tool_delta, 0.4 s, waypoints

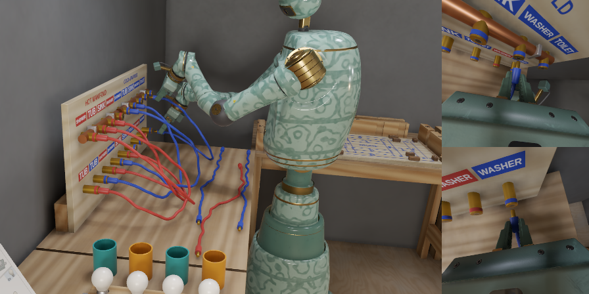R -224 548 1814, -52 85 4, 10 1 99, 15. L -228 381 1732, -54 75 39, 9 -41 91, 15. Base. Camera 1460, 2 32 95, 100 -6 0

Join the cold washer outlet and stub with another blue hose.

R512501510500501500485 L512499510500500500485 B500500500
